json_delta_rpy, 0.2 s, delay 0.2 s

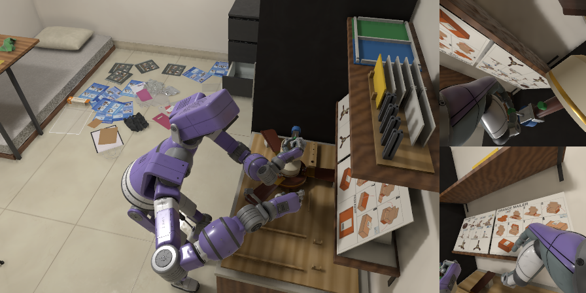R 523 -154 1185, 18 81 -56, 91 7 40, 32, tips 15 15 124, 15 79 126, 6 43 74, -10 40 66. L 516 219 1119, -4 94 34, -96 5 -26, 3, tips 18 -34 106, 18 -58 108, 7 -45 62, -10 -43 56. Base. Camera 454 -946 2181, -17 69 -71, 97 23 -1

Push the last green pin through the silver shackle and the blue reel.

{"left": {"position": {"x": 0.0, "y": 8.6, "z": 0.0}, "grip": 0.01}}
